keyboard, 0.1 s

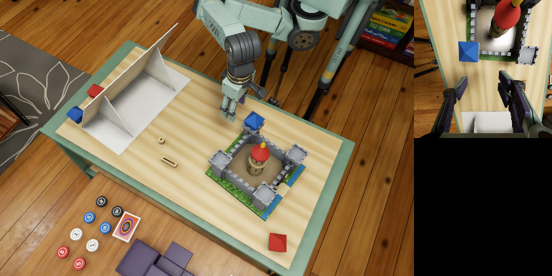R 84 771 525, 1 100 0, -61 0 -80, 63. Base. Camera 985, 0 88 48, 100 0 0

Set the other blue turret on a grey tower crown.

> a2 w1
